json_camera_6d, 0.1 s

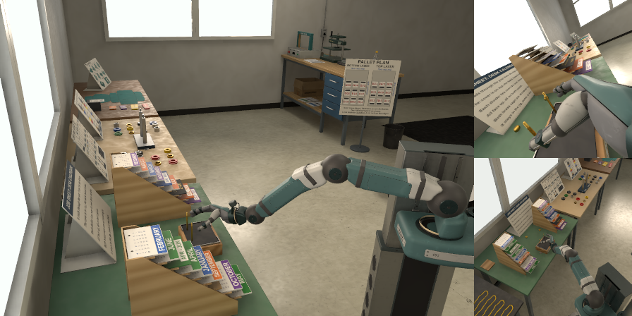R -157 243 1531, -89 42 -16, -33 -37 87, 96, tips 16 -13 123, 21 106 124, 5 107 125. Base. Camera 1750, 2 -92 -38
{"arm": {"position": [-0.157, 0.243, 1.531], "rotation": [-0.306, -0.826, -0.473, -0.334, -0.372, 0.866], "gripper": 0.096, "thumb": [0.016, -0.013, 0.123], "index": [0.021, 0.106, 0.124], "middle": [0.005, 0.107, 0.125]}, "base": [0.000, 0.000, 0.000]}

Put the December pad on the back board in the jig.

{"arm": {"position": [-0.154, 0.242, 1.531], "rotation": [-0.308, -0.826, -0.471, -0.329, -0.372, 0.868], "gripper": 0.096, "thumb": [0.016, -0.013, 0.122], "index": [0.021, 0.106, 0.124], "middle": [0.005, 0.108, 0.125]}, "base": [0.000, 0.000, 0.000]}
